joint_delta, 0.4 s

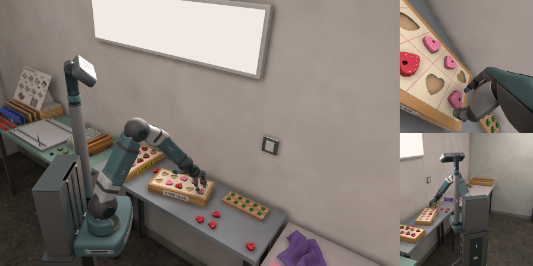R joints -38 23 118 0 -24, 487 330 79, 21 -14 -97, 55 83 0, 27, tips 14 17 124, 14 74 126, 6 44 64. Torso joints 594. Camera 366 -966 1081, 6 89 -46, 100 -4 6

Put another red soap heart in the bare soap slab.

R588511527441423505t500497500i501505500m500499508
